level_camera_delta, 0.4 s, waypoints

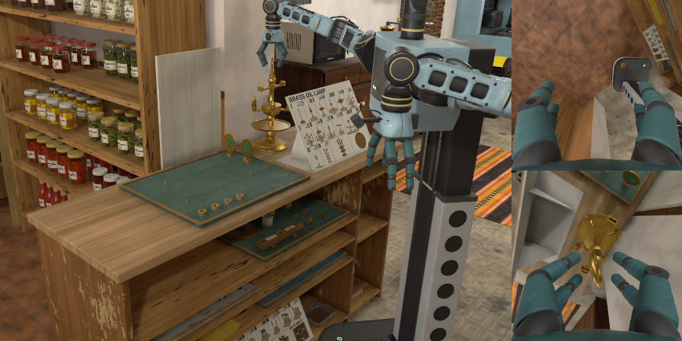R 72 398 2157, 0 100 0, -97 0 24, 43, tips 18 -30 131, 19 30 131, -19 30 131, -19 -30 131. L 284 416 1046, 0 100 0, -15 0 99, 112, tips 19 66 131, 19 -66 131, -19 -66 131, -19 66 131. Base. Camera 751, 1 37 93, 100 -1 0

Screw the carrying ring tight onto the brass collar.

R500500500500468500501t500500501i500500500m500501500r500500500 L500500501500500500500 B500500500
